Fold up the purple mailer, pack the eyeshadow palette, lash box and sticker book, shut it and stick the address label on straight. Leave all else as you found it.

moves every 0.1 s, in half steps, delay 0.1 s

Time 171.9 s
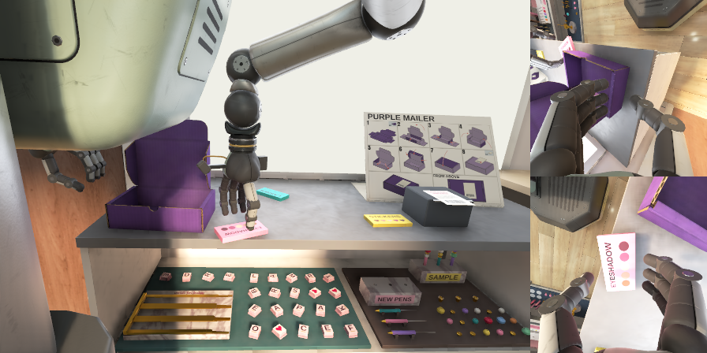C516 R488565397500600500454500589073t500454645i523544647m500544647r477544647e553460386 L400548403560580503420560496031t500525645i523477646m500477646r477477646e318463340

R501536499
R501522499
R501506499
Ri500501500
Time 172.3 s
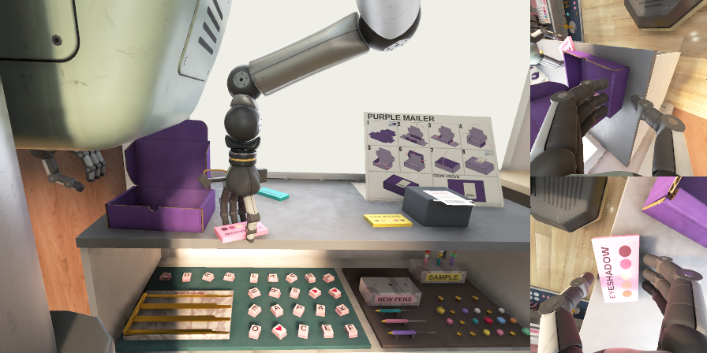C516 R488571397500600500454500589073t500454645i523544647m500544647r477543647e552465386 L400548403560580503420560496031t500525645i523477646m500477646r477477646e318463340

Rr500501499
Rt500502501i500499500m500499500r500499500
R500502497t500505500i500495500m500495500r500495500
R500504497t500505500
Rt500505500i500495500m500495500r500495500
R503506494t500505500i500495500m500495500r500495500
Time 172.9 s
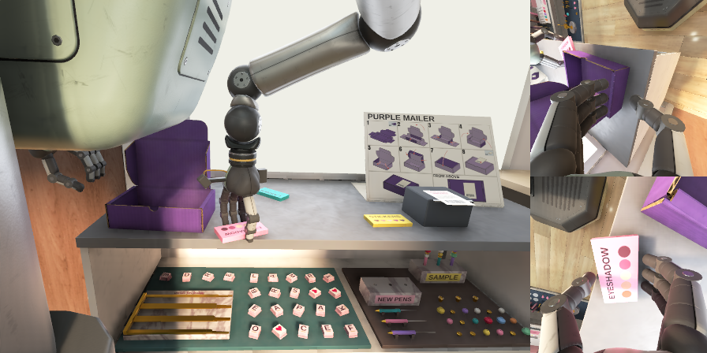C516 R488571397500600501454499589068t500457645i523542647m500542647r477541647e553465386 L400548403560580503420560496031t500525645i523477646m500477646r477477646e318463340

Rt500505500i500495500m500495500r500495500
Rt500505500i500495500m500495500r500495500
Rt500505500i500495500m500495500r500495500
Rt500505500i500495500m500495500r500495500
